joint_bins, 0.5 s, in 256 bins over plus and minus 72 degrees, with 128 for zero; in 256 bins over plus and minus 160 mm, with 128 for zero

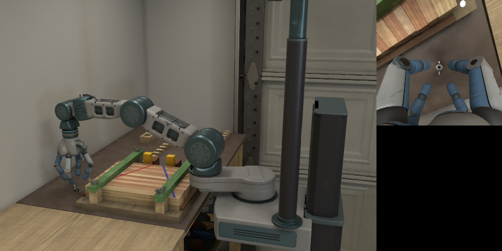R joints -15 18 59 41 1 80 -19, 750 11 64, -1 0 -100, 96 26 -1, 55, tips 0 -37 157, 38 0 157, 0 37 158, -38 0 158. Torso joints 585. Base. Camera -111 1288 679, 29 -92 -27, -96 -29 -1

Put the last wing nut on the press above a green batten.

126 132 129 134 124 121 130 74 128 132 128 125 128 128 128 126 127 131 128 128 128 128 128 128
